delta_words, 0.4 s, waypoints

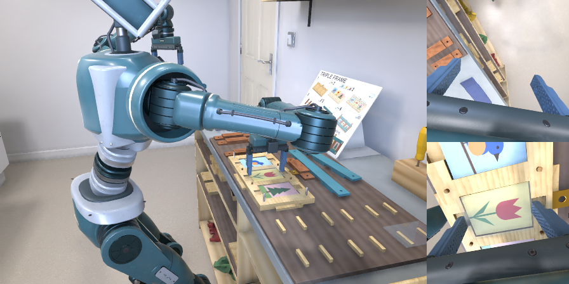R 158 467 939, -3 100 3, 98 3 22, 101. L -186 189 1306, 0 100 -1, -87 1 49, 110. Base. Camera 515, -1 36 93, 100 2 0

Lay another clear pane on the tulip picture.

R down 4 tipaway 1 close 10 L right 0 B500500500
